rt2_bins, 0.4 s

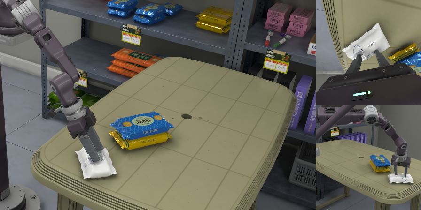R 668 -246 49, 44 16 -88, -36 93 -1, 50. Camera 1298 -1296 900, -34 81 -48, 90 43 10

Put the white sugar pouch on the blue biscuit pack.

0 127 129 144 129 128 93 87
